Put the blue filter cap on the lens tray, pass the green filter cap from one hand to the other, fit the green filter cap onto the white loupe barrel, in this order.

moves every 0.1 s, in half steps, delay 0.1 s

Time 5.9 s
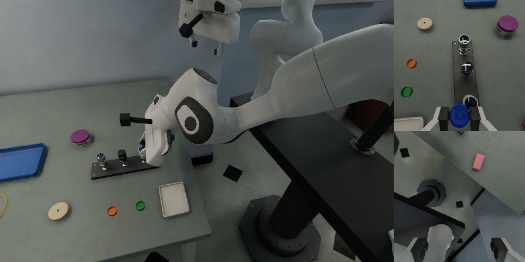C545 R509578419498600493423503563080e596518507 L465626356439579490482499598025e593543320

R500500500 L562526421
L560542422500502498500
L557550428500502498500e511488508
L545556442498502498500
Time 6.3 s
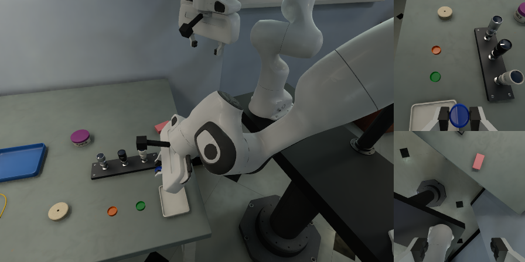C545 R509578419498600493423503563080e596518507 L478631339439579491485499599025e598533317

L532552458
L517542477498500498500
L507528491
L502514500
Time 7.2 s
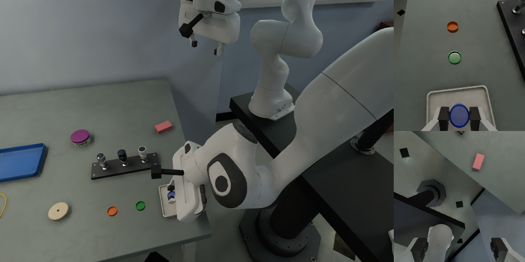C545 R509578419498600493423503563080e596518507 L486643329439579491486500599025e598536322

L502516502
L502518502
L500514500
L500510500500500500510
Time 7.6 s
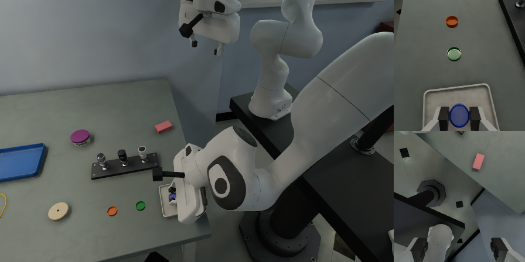C545 R509578419498600493423503563080e596518507 L486646330439579491486500599025e597538324

L500504500500500500509
hold
L500500500
hold
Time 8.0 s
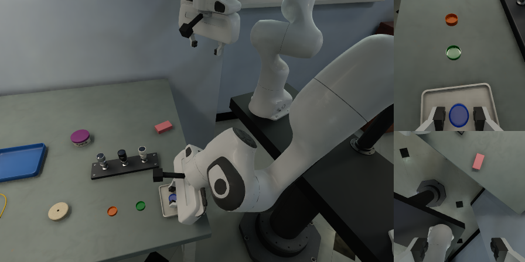C545 R509578419498600493423503563080e596518507 L486647330439579491486500599035e597539325

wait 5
R500500498500500500465 L500498500
R494506489498502502500 L500488500
R490514475498504502500 L500476500
R481524456497508505500 L503454495504498501500
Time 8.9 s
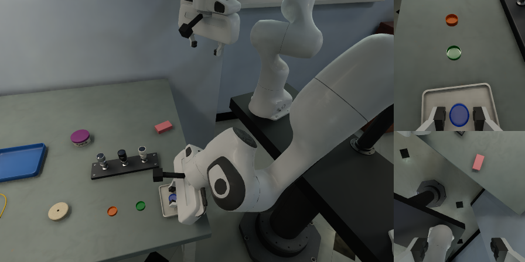C545 R509578418497600492423503564080e596518506 L486646330439579491486500599034e597539324

R472532438495512509500 L508438489509496503511
R465542422494514513500 L513418478515492504500
R460548411492514515500 L519412469521486505500
R459550407492516513500 L522406462527484506500
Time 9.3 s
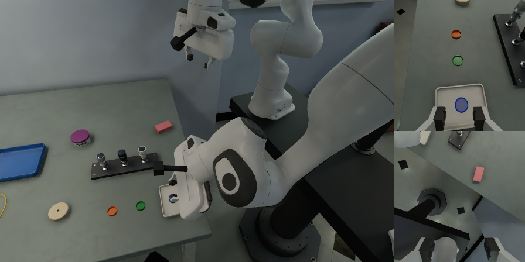C545 R503585405491599490429501570053e588510496 L488633327438578494483494598034e602529318

R459548409490516514500 L526408461530484507500
R459548407490516516500 L525406455530482509500
R461548409490516516500 L528408461530482507500
R462546413492514513500 L524412462530484507500
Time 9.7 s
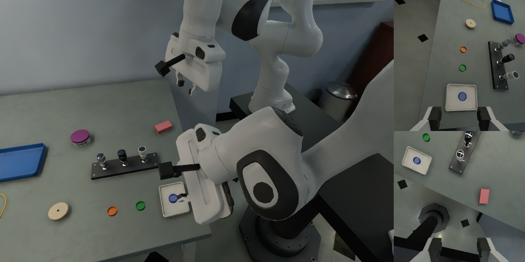C545 R494596386481597487438498579045e578503474 L493613319433575502472472592045e612516306

R463542419492514513500 L524416462526484508500
R470534436494512511500 L520434473521488505500
R483524454495508509500 L513456482515492504500
R484516466495504507500 L508470487511494502500
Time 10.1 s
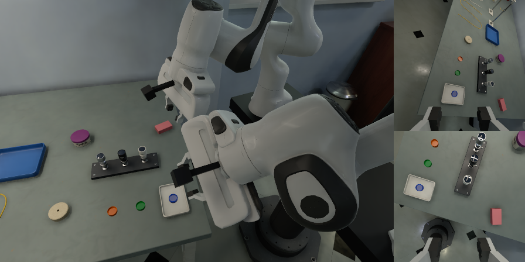C545 R486605369471595486447497585045e571502450 L498595311429570508464453581045e624508293

R485514472495504507500 L506472489511496502500
R487514470497504507500 L507470483511494502500
R487514470497504505500 L510472486509494503500
R485516472497506505500 L509470491509496503500
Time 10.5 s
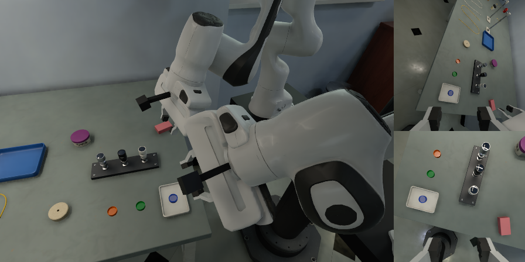C545 R483608362467593485451497587045e569504441 L500589307427568511461446575045e630506288

R487516472497506505500 L508470485511494502500
R489516469499504504500 L507470483511494502500
R487514472497504505500 L508470489511496502500
R487516472497506505500 L508470487511496502500
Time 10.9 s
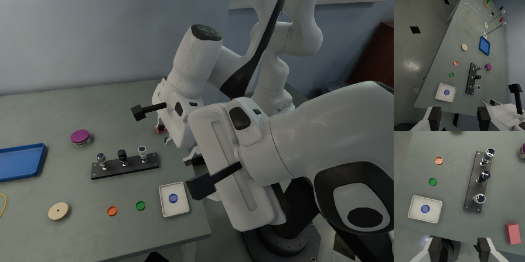C545 R480612356463592485455497589045e567507433 L502582305426566512459441569045e635505284

R487516472497506505500 L508468485511494504500
R482518462497506507500 L509460482513494504500
R473530444495510509500 L516440473519490505500e544502444
R465542422494514511500 L522422460524486508500e559506436
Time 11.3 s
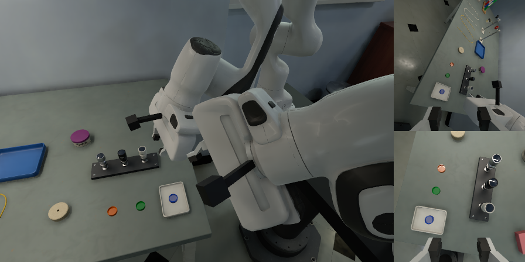C545 R477615349459590484459497591045e566510425 L504575302423563514457434562045e640505278

R462548417494514513500 L524420462526486508500
R461550419494514513500 L520430471523488506500
R467556430494514511500 L515450477517492503500
R473560448494512511500 L508468487509494503500
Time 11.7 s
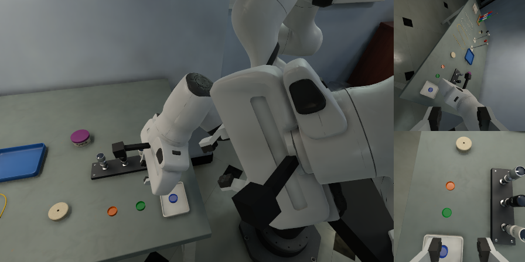C545 R469625332451586486470498595045e563523406 L508559294419556516455422544045e652506266

R477562471493508509500e501564443 L503486493
R486558486495504507500
R489542496497504507500
R494526499
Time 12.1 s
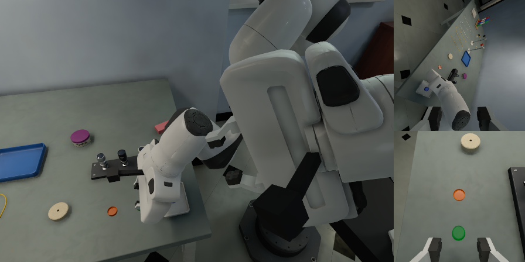C545 R464638324445583487477500597045e562537394 L510554292418555516455420540045e655507264

hold
L500500500
hold
R500502500
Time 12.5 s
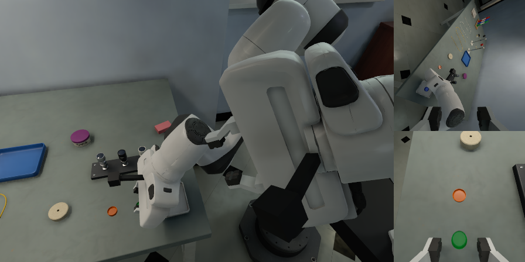C545 R463641324444582487478500597045e562540392 L509554292418554516455420540045e655507264

hold
R500506500
R502512500
R502520500
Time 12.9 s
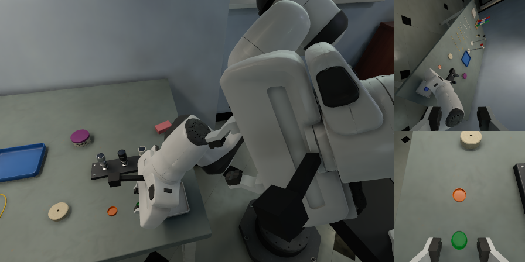C545 R463642324444582487478500597045e562540392 L509554292418554516455420540045e655507264

R500524500
R500526500
R500524500
R500514500
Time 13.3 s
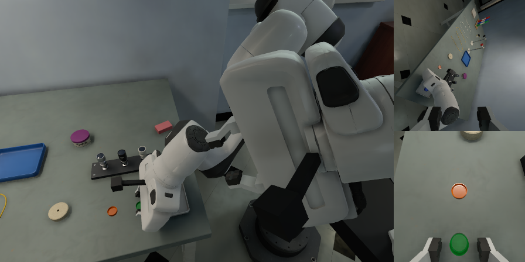C545 R464648324444582487478500597045e562543390 L509554292418554516455420540045e655507264

R500508500
hold
hold
R500500500500500500460
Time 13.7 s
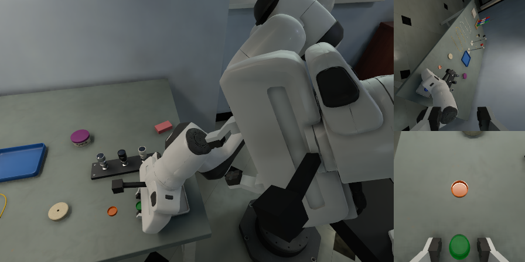C545 R464649324444582487478500597045e561545389 L509554292418554516455420540045e655507264

R500500500500500500460
R500500500500500500460
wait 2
R500500500500500500471
hold
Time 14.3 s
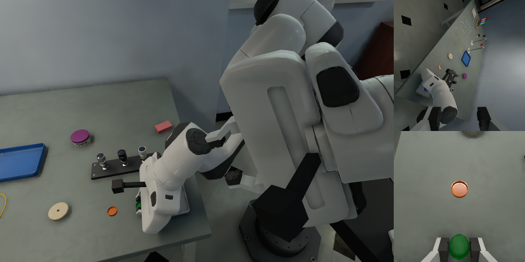C545 R464649324444582487478500597025e561545389 L509554292418554516455420540045e655507264

hold
R500492500 L498502502502500500500
R500480500 L495506505
R500462500497502496500 L489510510500502502500
R501450504496504490500 L484512515500502502500
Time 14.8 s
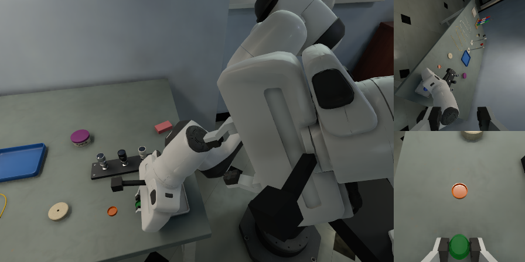C545 R464646324444582487478500597025e561544390 L509555293418554517455420540045e654507264

R501434506495506483500 L481516519
R503426508492510475500 L479518522502502500500
R504422510489512469500 L479518522
R504426510489512467500e477450560 L479518520500502500500
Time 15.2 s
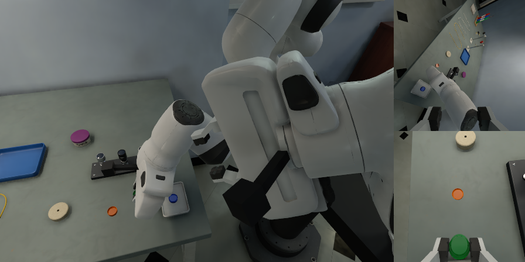C545 R464632325455588486485508598025e558532399 L505559297418554519456419540045e648506267

R504434512488512465500e484462551 L479518524500502500500
R505448507488514465500 L479518520
R504466510488514465500 L479518520502502502500
R506478509486512466500 L479518524
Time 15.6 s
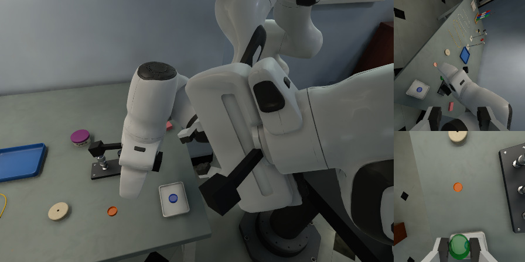C545 R465619327476595481498519598025e554524410 L500563302418554520457419540045e642506272

R504484510486514466500 L479520520500502500500
R504486512488514465500 L479518524500502500500
R504486510489512467500 L479520520
R504488512489512467500 L479518522500502500500
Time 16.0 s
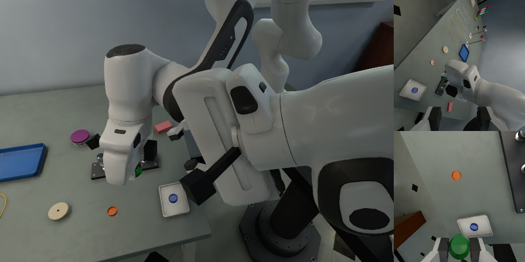C545 R466616329497596473513527595025e549522416 L495567306418553522458419540045e635507275

R504486510486514466500 L479516524502502502500
R504488510486514466500 L479520520
R502488512488512465500 L479520524500502500500
R502486512488512465500 L481516521500502500500
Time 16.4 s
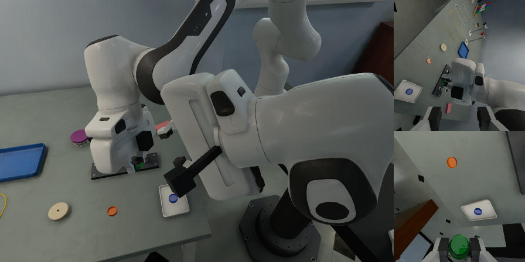C545 R467613332517591463530531590025e546522420 L491571312418553524459418540045e628509278

R504488510488514465500 L479518520
R504488512489514467500 L479518522502502502500
R502488510487514468500 L479518522
R502486510486512466500 L481520519
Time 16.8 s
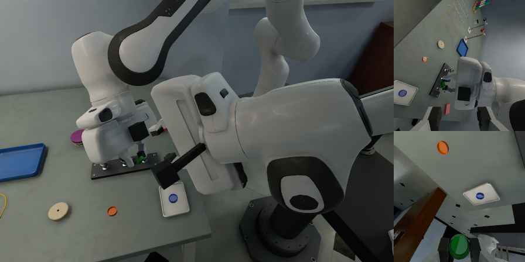C545 R468610334534581452547529583025e541523423 L486575316419552526460417539045e622511280

R502486512486512466500 L480518525500502500500
R502486510486514466500 L479518522
R503486508488514465500 L478518518502502500500
R500486512489512467500 L479518524
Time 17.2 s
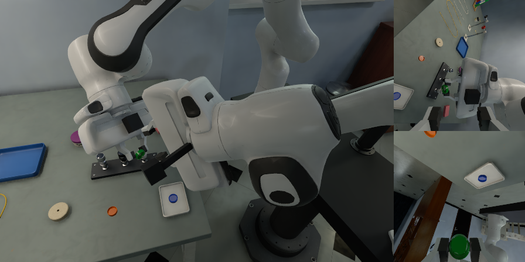C545 R469606335547565441562524575025e537524426 L481579321419552527460417540045e616514283

R500486512487512468500 L479520520500502502500
R502486510487514468500 L481518523500502502500
R500486510488514465500 L481518521
R502486512486512466500 L481516523502502500500
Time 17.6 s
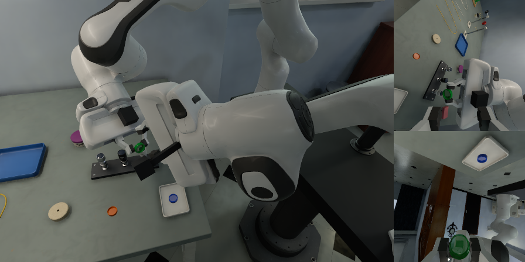C545 R469603338554547430574514566025e534526429 L477583325419552529461417539045e610518285

R502486512487512468500 L482518525
R502484510489514467500 L483520521
R502484510487514468500 L486518527500500502500
R500486512487514468500 L486516527
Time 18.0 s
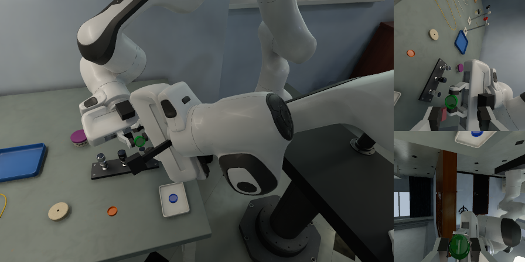C545 R469599340556526421582500558025e531526432 L473587331420552530461417539045e605521288

R502488510489510469500 L490518524
R499488508490510475500 L491514522
R499492506493508483500 L494510513
R501494504494504489500 L495506509
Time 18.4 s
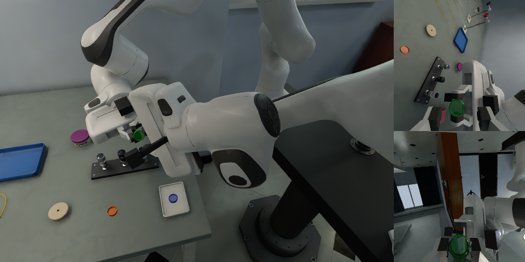C545 R469597342552508415585487551025e529527435 L471591336419551530461416539045e602524292

hold
hold
hold
L499502504
L497506509
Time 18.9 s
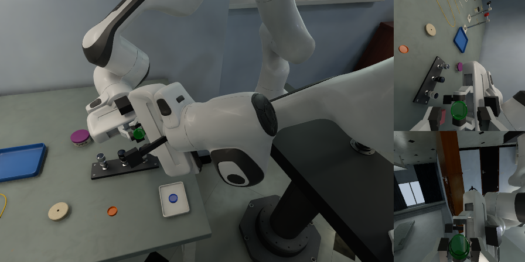C545 R469596342552505415585485551025e529527436 L470591336419551530462416539045e601525294

L494510513
L492512515
L493514517
L493512517
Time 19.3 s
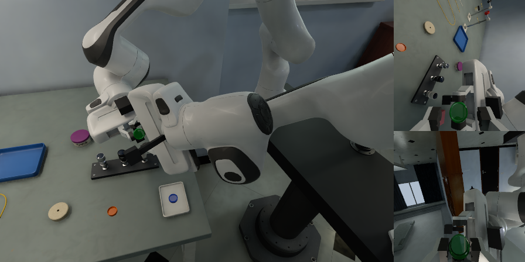C545 R469596342552505415585485551025e529527436 L469593339419551530461416539045e600526296

L494506511
L497506505
hold
hold
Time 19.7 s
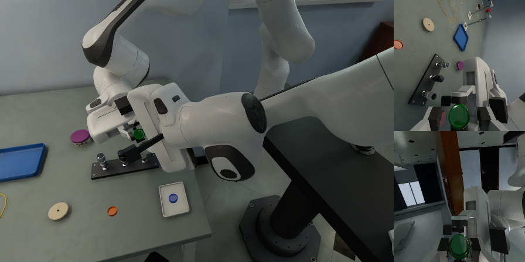C545 R469596342552505415585485551025e529527436 L468595341419551530461416539045e598528298

hold
L500500500500500500460
L500500500500500500460
L500500500500500500460
L500500500500500500463
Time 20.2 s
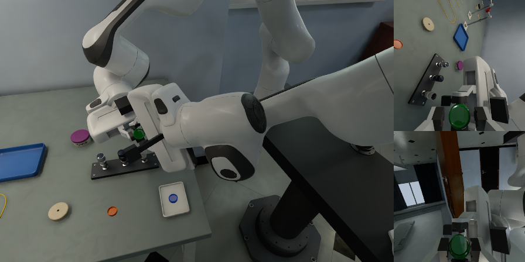C545 R469596342552505415585485551025e529527436 L468595342419551530462416539027e598528298

hold
hold
hold
hold
R500500500500500500520
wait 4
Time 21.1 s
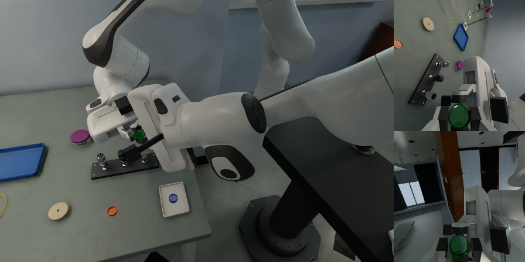C545 R469596342552505415585485551040e529527436 L468595342419551530462416539025e598528298

hold
R498502502
R495504509 L501498496
R491512518 L503494493
R486518529e494508499 L504492489498500500500
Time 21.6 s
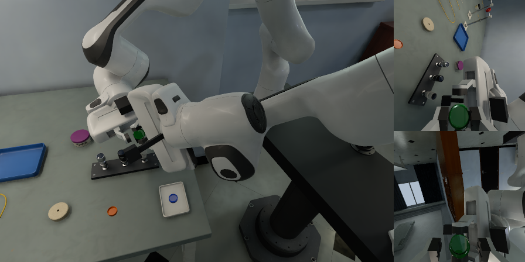C545 R469597343552505415585485551045e529527436 L468595341419551530462416539025e598528298

R484520537503498504500 L503498495493502497500
R480514542504496510500 L500508502487506496500
R477502548506494515500 L496516515479510495500
R476492550510490523500 L492526524470512493500
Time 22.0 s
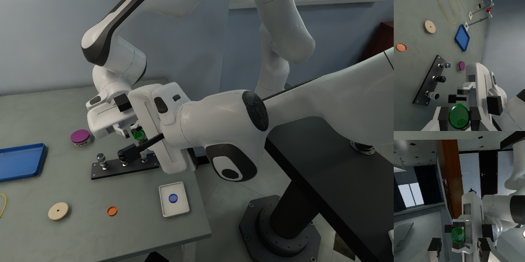C545 R466600351553508415585487552045e527528437 L469595340421554529461419544025e599527298

R476482552511488531500 L491528530468512493500
R476482554511486533500 L489530530468512493500
R476480554511486531500 L490532528468512493500e496514551
R474482555513486530500 L490530528467512493500e498516553
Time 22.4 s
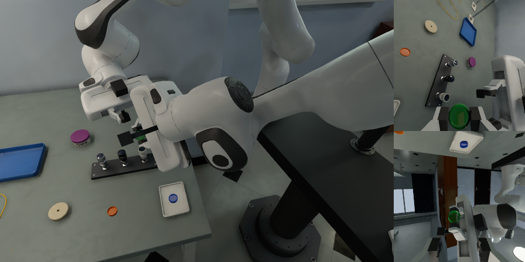C545 R461597362556525421582500558045e529526440 L466601346426564523463434565025e598529305

R475482557513488532500 L491528532467510493500
R474480555513488532500 L488528528467510493500
R476482554513486530500 L491528530467512493500
R474482553513486530500 L490530528468512493500
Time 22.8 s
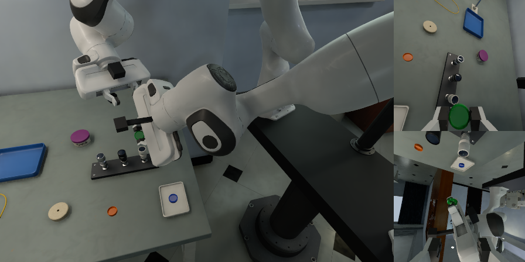C545 R455593374555545430574513566045e532522442 L464607353432572512467454583025e597533315

R474482555511486531500 L490532528468512493500
R474480555511488533500 L488530528468512493500
R474482555513488532500 L490532528468512493500
R476482550513488530500 L491540522470512493500
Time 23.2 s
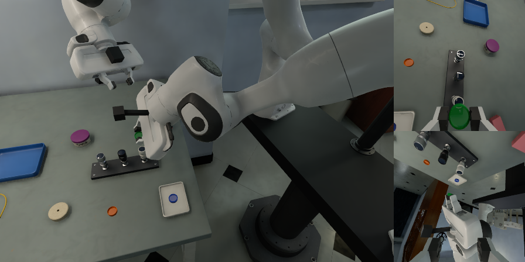C545 R450590387548563439563523574045e535519444 L462614359437577500473478594025e595540322

R478486540510490525500 L494548515477510494500
R484490529507492517500 L497552507483508497500
R493494517506496509500 L499546504490506500500
L500538500494502499500
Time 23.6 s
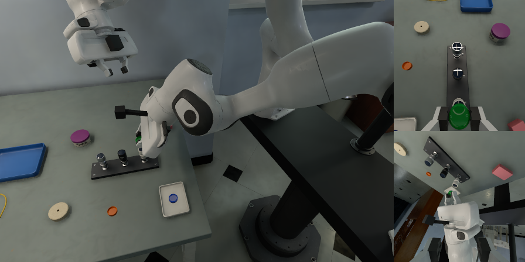C545 R445586396540576448552528581045e538517446 L460623362440579490480497598025e592548326

L502526500
R500502498 L500516500
hold
hold
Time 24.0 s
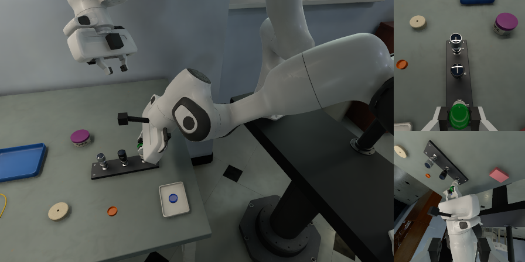C545 R445586397539577449551528581045e538516446 L460630362440579488481500598025e591552327

L500500500
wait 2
L500502500
hold
L500504500
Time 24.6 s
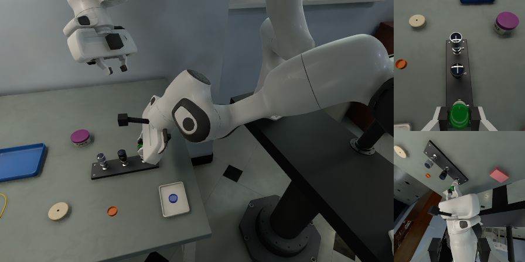C545 R445586397539577449551528581045e538516446 L460630362440579488481500598025e591552327

L500504500
L500504500
L498502500
L500504500
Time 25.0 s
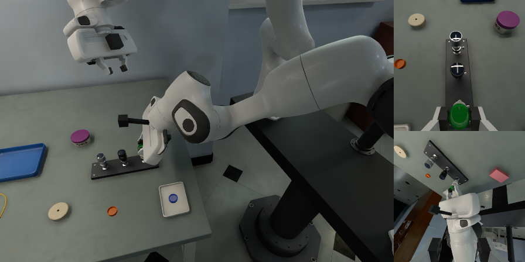C545 R445586397539577449551528581045e538516446 L460631362440579488481500598025e591552327

L500506500
L500508500
L500508500
L500510500
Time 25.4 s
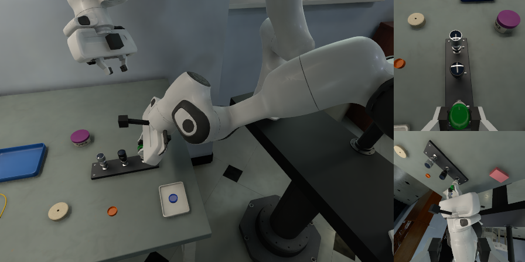C545 R445586397539577449551528581045e538516446 L460632362440579488481500598025e591553327

L500512500
L500516500
L500516500
hold
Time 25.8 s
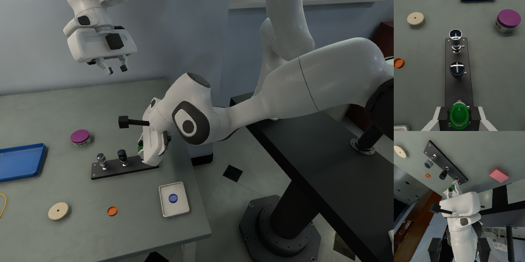C545 R445586397539577449551528581045e538516446 L460632362440579488481500598025e590553327

L500510500
hold
hold
L500508500
L500504500
L500502500
L500500500
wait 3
L500502500500500500519
hold
L500504500
hold
hold
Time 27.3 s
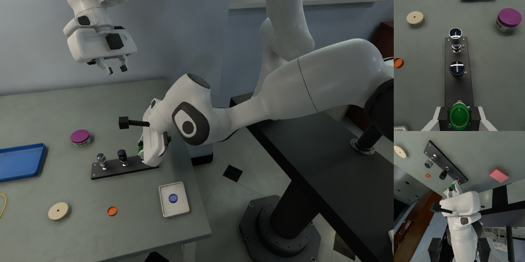C545 R445586397539577449551528581045e538516446 L460633362440579488481500598029e590553327

hold
L500496500
L500490500
L500482500
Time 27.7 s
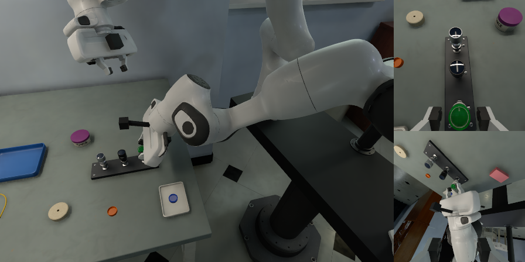C545 R445586397539577449551528581045e538516446 L460633362440579488481500598044e590554327

L506466501
L512452502
L525436506
L536432508
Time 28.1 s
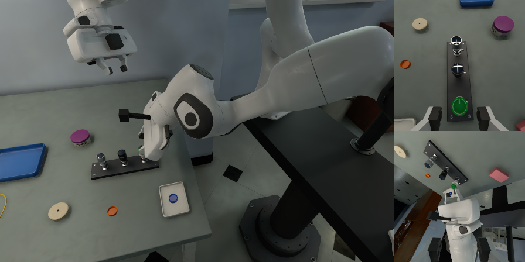C545 R445586397539577449551528581045e538516446 L462625363440579488481500598044e592549327

L540428508e541438502
L538434508
L529452505
R500500500 L519468503
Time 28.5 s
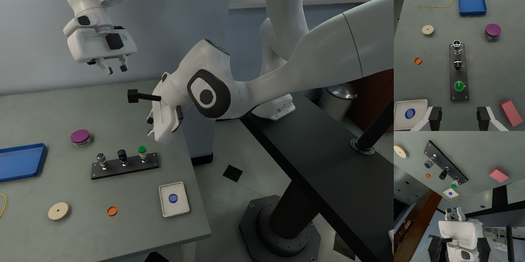C545 R445586397539577449551528581045e538516446 L470610364440579489481500598044e601536327

L511488502
L504496501
L500500500
hold
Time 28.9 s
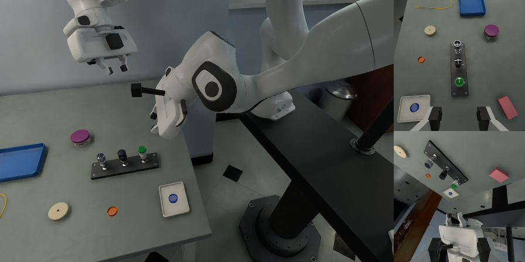C545 R445586397539577449551528581045e538516446 L472608364440579488481500598044e603532326

hold
hold
hold
hold
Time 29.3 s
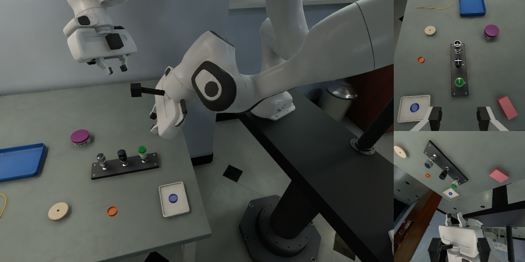C545 R445586397539577449551528581045e538516446 L472607364440579488481500598044e603532326

hold
hold
hold
